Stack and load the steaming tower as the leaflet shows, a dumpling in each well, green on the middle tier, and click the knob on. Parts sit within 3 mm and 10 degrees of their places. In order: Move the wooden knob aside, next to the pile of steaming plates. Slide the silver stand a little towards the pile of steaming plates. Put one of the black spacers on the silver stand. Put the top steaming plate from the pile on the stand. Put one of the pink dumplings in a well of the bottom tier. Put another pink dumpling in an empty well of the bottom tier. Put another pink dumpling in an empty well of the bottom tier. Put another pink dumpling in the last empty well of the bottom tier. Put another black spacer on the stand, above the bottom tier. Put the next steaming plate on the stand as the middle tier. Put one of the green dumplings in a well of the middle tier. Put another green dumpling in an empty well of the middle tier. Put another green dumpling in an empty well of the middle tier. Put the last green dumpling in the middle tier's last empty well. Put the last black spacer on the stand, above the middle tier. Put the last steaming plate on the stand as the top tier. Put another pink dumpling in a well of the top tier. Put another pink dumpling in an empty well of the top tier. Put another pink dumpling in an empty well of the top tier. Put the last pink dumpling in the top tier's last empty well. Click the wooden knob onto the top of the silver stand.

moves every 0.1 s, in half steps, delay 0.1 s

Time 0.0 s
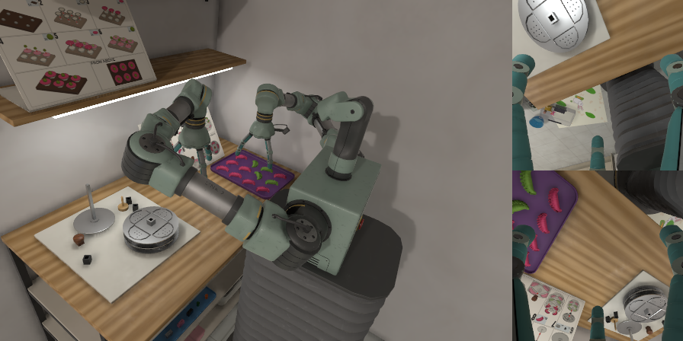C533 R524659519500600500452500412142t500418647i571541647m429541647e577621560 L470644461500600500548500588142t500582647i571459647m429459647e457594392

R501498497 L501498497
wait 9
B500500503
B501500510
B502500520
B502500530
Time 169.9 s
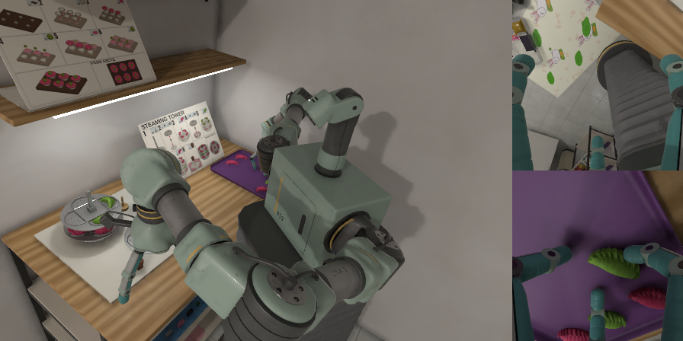C533 R538722590500600500596500473064t500460642i535520641m466520641e560611547 L470637356500600500456500590142t500582647i571459647m429459647e518589306

R511506510t500511491i490494493m510494493
R511508510i491495498m509495498
R511508510500502500500t500502498i495497499m505497499
R511506510t500503499i495497499m505497499
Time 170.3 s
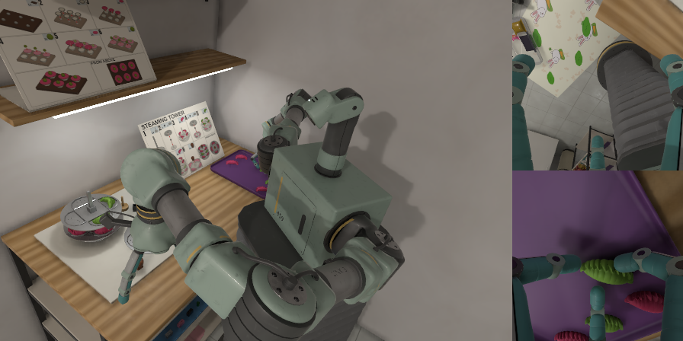C533 R539723591500600500596500473038t500472633i523513633m477513633e561613547 L470637356500600500456500590142t500582647i571459647m429459647e518589306

R511506510t500505500i496497500m504498500
R511506510t500507500m503498500
Rt500504500
Rt500503500
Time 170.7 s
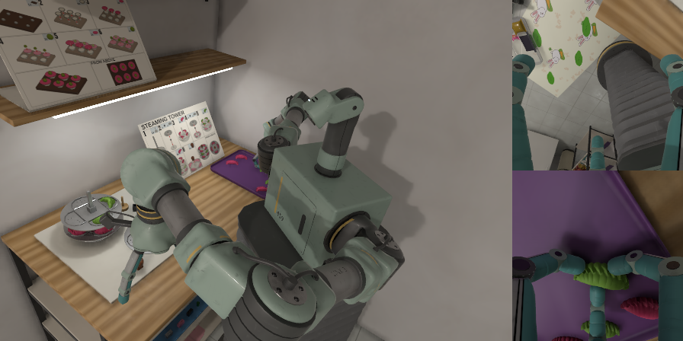C533 R541725593500600500596500472027t500477632i518510633m482510633e561616547 L470637356500600500456500590142t500582647i571459647m429459647e518589306

Rt500500499i496498498m504498498
Rt500501499i495498498m505498498
Rt500501499i495498498m505498498
R502496499
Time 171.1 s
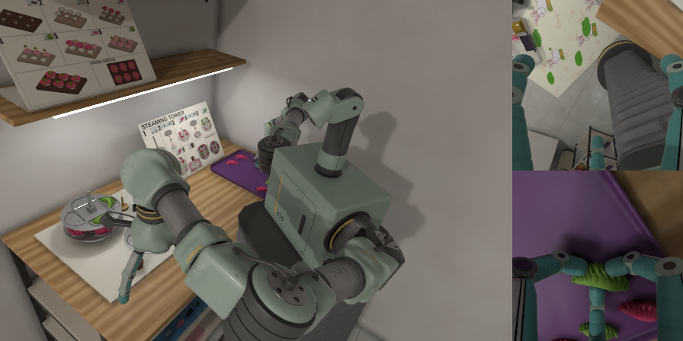C533 R541725593500600500596500472022t500479632i515508632m484509632e561616547 L470637356500600500456500590142t500582647i571459647m429459647e518589306

R498482496t500502500
R490466491500498500500
R467452475501494502500t500501500m502499500
R440444454499488503500i499500500
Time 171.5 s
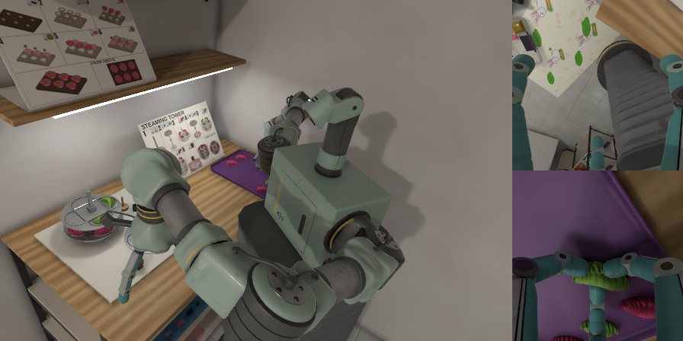C533 R541723593500600500596500472019t500481632i514507632m486508631e561614547 L470637356500600500456500590142t500582647i571459647m429459647e518589306

R408444432499482503500
R385446414499478503500e444424497
R372454404500476504500m501500500
R366458400498474505500i499500500
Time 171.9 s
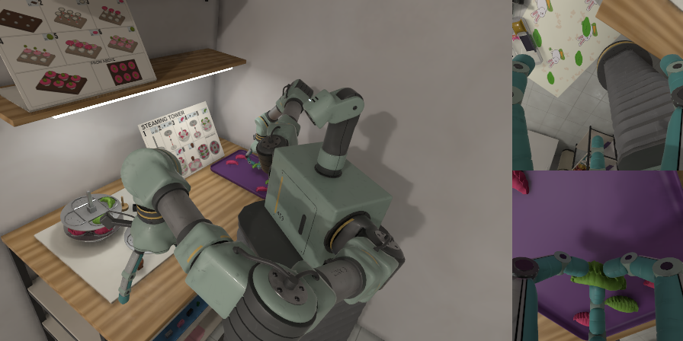C533 R525713582499600500598501482018t500481632i514508632m486508632e552599546 L470637356500600500456500590142t500582647i571459647m429459647e518589306

R367464399498474505500
R367466397498474505500t500500501
R367470397498474505500
R373472401498474505500e409474492
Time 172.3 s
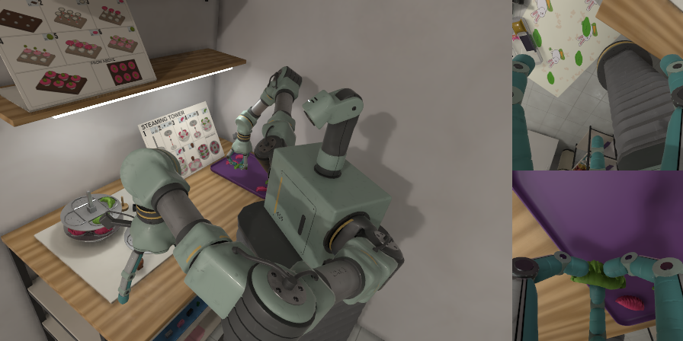C533 R505708568497600500600503495019t500481632i514508632m486508632e541592546 L470637356500600500456500590142t500582647i571459647m429459647e518589306

R409480429499480503500e437488495
R452488460
hold
hold
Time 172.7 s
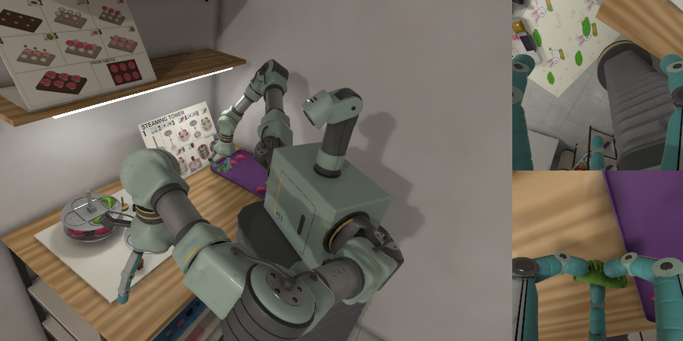C533 R487705556496600499600504507019t500480633i514508632m486508632e530588545 L469637356500600500456500590142t500582647i571459647m429459647e518589306

R502498499499500503500
hold
hold
R502496499
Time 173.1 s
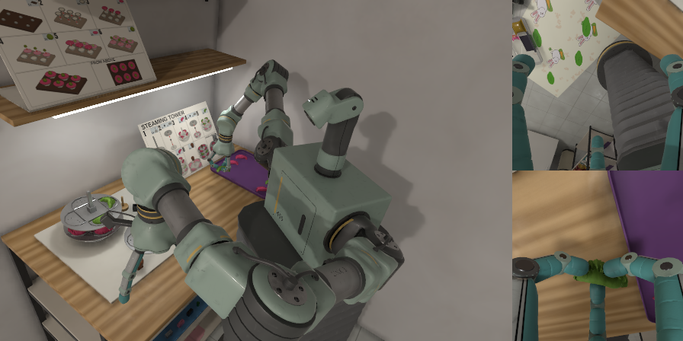C533 R487705556495600499600505507019t500480633i514508632m486508632e530589545 L470637356500600500456500590142t500582647i571459647m429459647e518589306

hold
hold
R504496498
hold
hold
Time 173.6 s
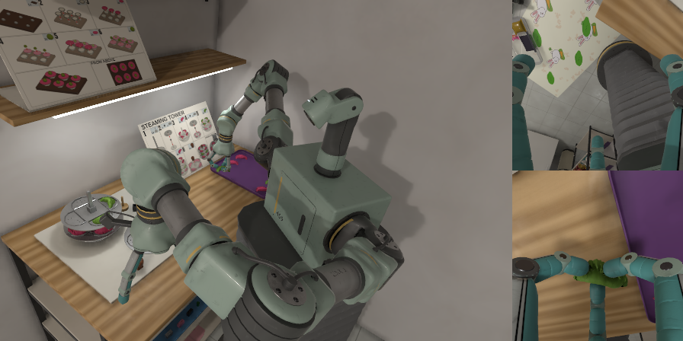C533 R487705556495600498600506507019t500480633i514508632m486508632e530589545 L470637356500600500456500590142t500582647i571459647m429459647e518589306

R502496499
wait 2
R459488468501492502500
R414480435501484502500
R378476408501476502500
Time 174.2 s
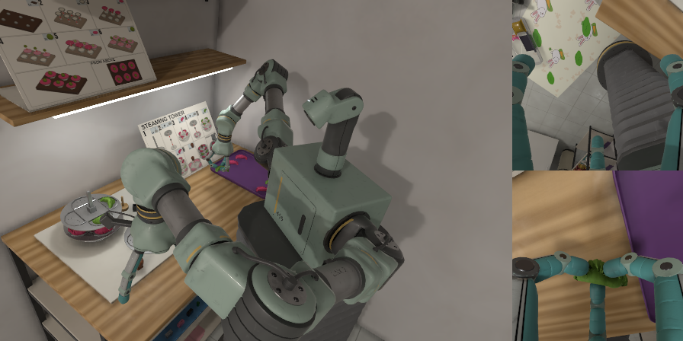C533 R484704554494600499599506509019t500481633i514508632m486508632e529588545 L470637356500600500456500590142t500582647i571459647m429459647e518589306

R367474399501474502500e413514493
R364476396500474504500
R365474398500474504500
R367474399500474504500
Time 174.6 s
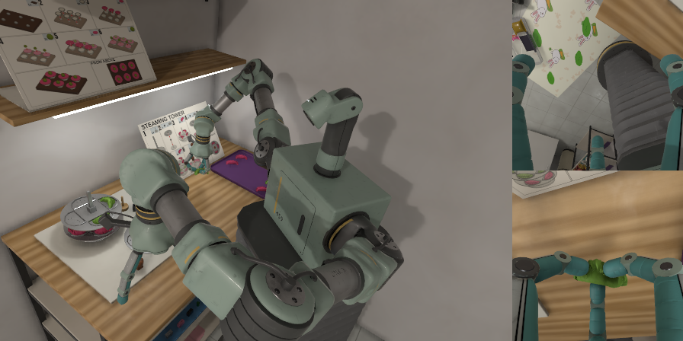C533 R461700538493600498597507524019t500481633i514508632m486508632e515589544 L469637356500600500456500590142t500582647i571459647m429459647e518589306

R367474397500474504500
R366476396501474506500
R366476396501474506500
R370478400502474505500
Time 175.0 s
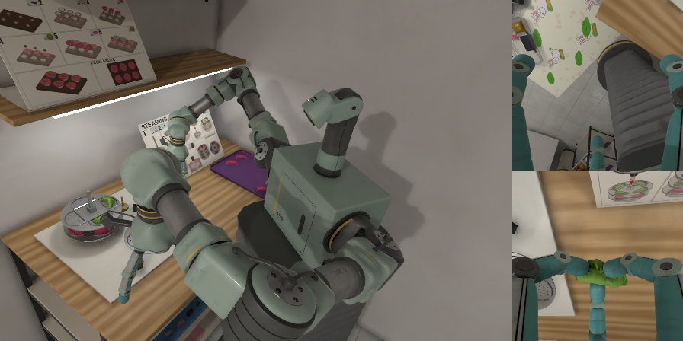C533 R438697521492600497592509538019t500481633i514508632m486508632e501597542 L470637356500600500456500590142t500582647i571459647m429459647e518589306

R374478405502476505500
R387482415501478506500e422690473
R399482425501482506500e422690454
R406484426500484504500e420660433
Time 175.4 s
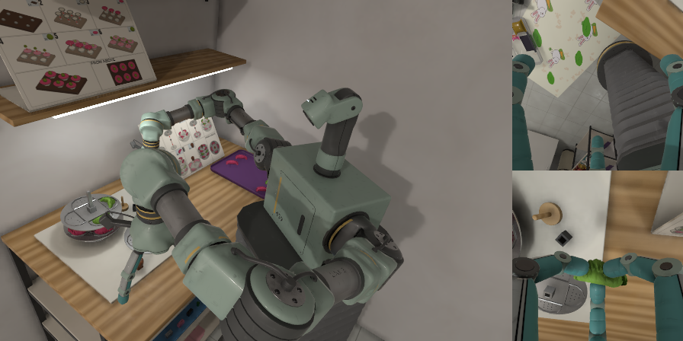C533 R417694507490599497585510551018t500481633i514508632m486508632e487619540 L470637356500600500456500590142t500582647i571459647m429459647e518589306

R397484417502480505500
R384484403502476505500
R371484393503474507500
R368486390505474506500e382506358
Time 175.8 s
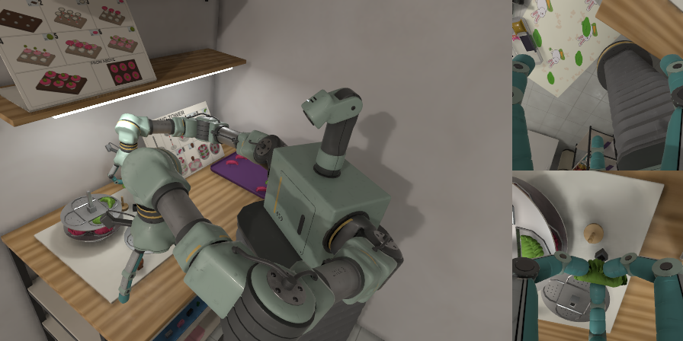C533 R399693494488599496579512560018t500481633i514508632m486508632e473642528 L470637356500600500456500590142t500582647i571459647m429459647e518589306

R371492393505474506500e392478356
R380496403506476508500e404466354
R395504418504480509500e423468361
R415512433504484509500
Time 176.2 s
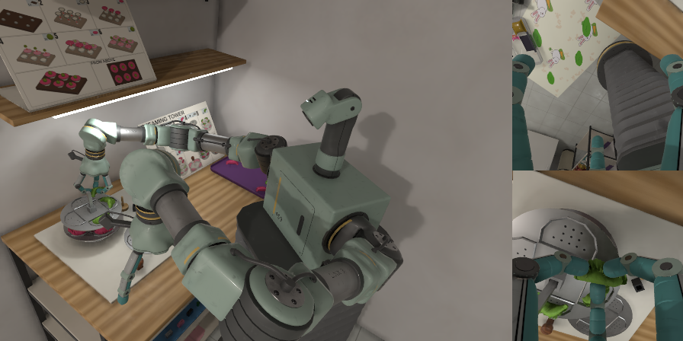C533 R377692476486599496569513572018t500481633i514508632m486508632e454641505 L470637356500600500456500590142t500582647i571459647m429459647e518589306

R445524456503490507500
R472532475
R490530493
hold
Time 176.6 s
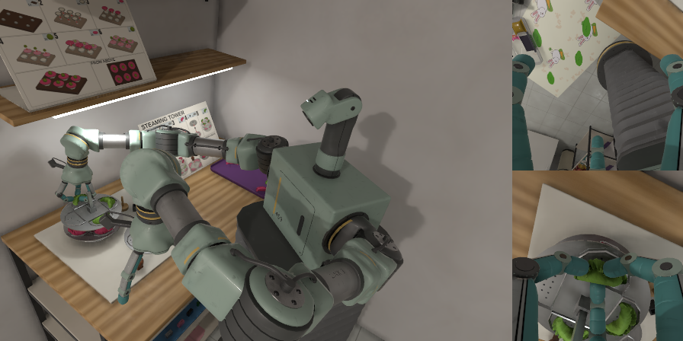C533 R368697469484599496564513576018t500481633i514508632m486508632e447639489 L470637356500600500456500590142t500582647i571459647m429459647e518589306

hold
hold
hold
hold
hold
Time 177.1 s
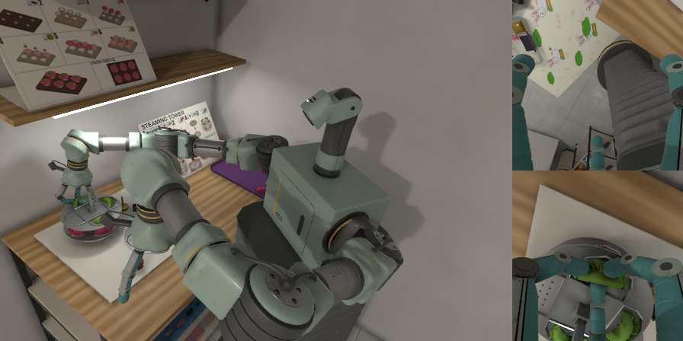C533 R367698469483599497564514576018t500481633i514508632m486508632e447640488 L470637356500600500456500590142t500582647i571459647m429459647e518589306

R506496499
hold
hold
hold
R508496499
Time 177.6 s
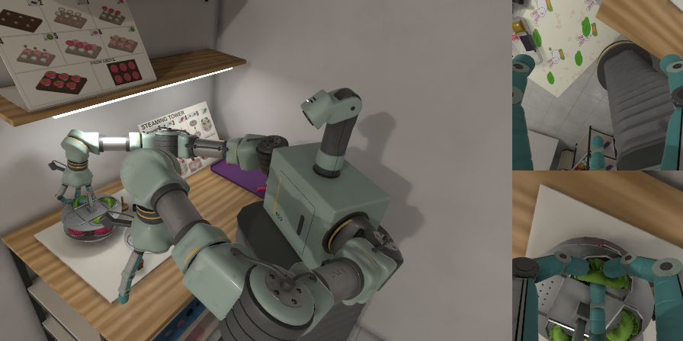C533 R367698469483598497564514576018t500481633i514508632m486508632e447640488 L470637356500600500456500590142t500582647i571459647m429459647e518589306

R510496498
hold
hold
hold
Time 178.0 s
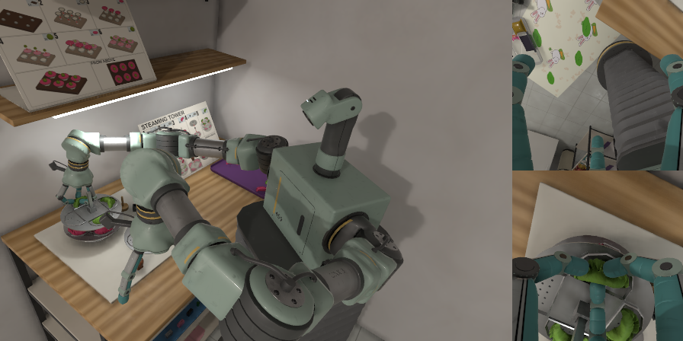C533 R368698469483598497564514576018t500481633i514508632m486508632e447641489 L470637356500600500456500590142t500582647i571459647m429459647e518589306

hold
R504496500500498500500
hold
hold
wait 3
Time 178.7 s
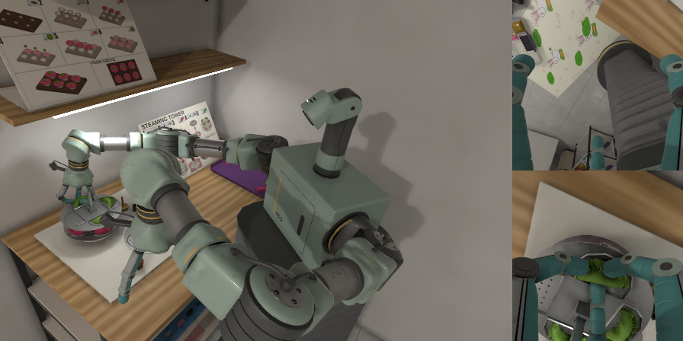C533 R368698469483599496563514576018t500481633i514508632m486508632e447641489 L470637356500600500456500590142t500582647i571459647m429459647e518589306

hold
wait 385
Rt500496500i504503501m496502501
Rt500491500i510506500m490506500
Rt500489501i512507500m488507500
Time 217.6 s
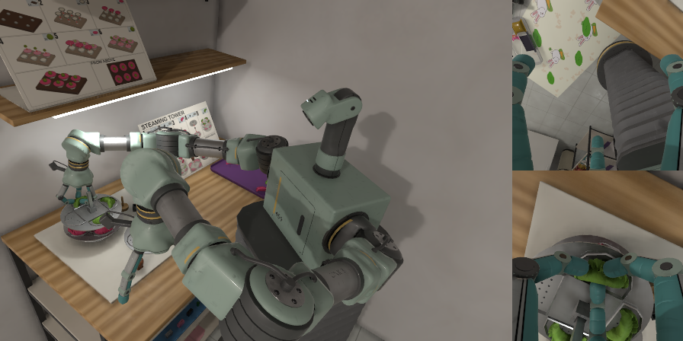C533 R368698469483599496563514576020t500480633i514508633m485508632e447641489 L470637356500600500456500590142t500582647i571459647m429459647e518589306

hold
Rt500497500
R506490499
R506474499t500500499
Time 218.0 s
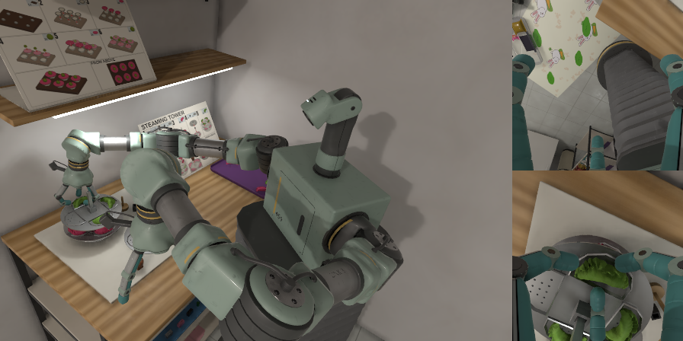C533 R368698469483599496563514576045t500469633i526515633m474515633e447641489 L470637356500600500456500590142t500582647i571459647m429459647e518589306

R515458504500506500500
R537454514497516499500
R568460531494532496500
R604474552492550493500
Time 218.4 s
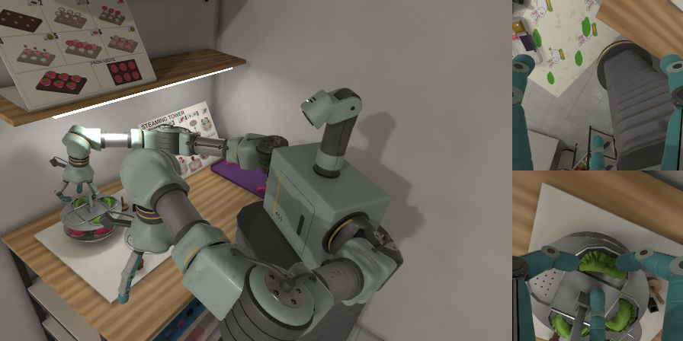C533 R370694470483599497566514574045t500469633i526515633m474515633e448639493 L470637356500600500456500590142t500582647i571459647m429459647e518589306

R632484566490564491500
R650492575489574490500
R659498580489578490500
R661502581491580489500
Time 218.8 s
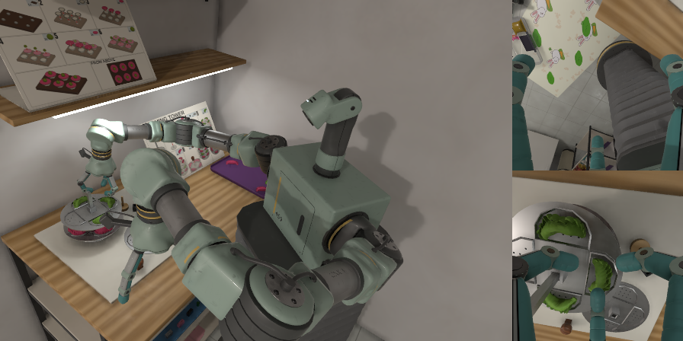C533 R388691479485599497586514549045t500469633i526515633m474515633e460639514 L470637356500600500456500590142t500582647i571459647m429459647e518589306

R660504584491580489500
R660504584491580491500
R660506584491580491500
R660508584492580493500
